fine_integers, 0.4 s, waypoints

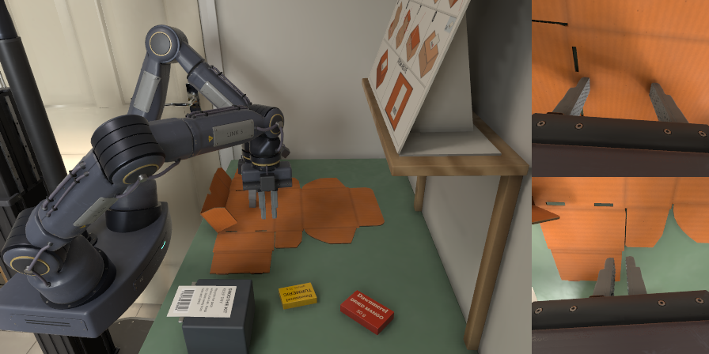R 494 10 97, -1 -7 -100, 98 21 -2, 14. L 411 225 15, -9 -1 -100, 11 -99 0, 79. Base. Camera 647 -762 603, -17 87 -46, 99 16 -7
49444,1014,9687,19464,24126,-944,1400,41084,22513,1547,31290,1681,-1420,7920,0,0,0

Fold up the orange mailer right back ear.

53602,-1530,2638,19426,24050,-933,1700,40865,22525,501,31304,1542,-1616,8001,-1,-7,-2
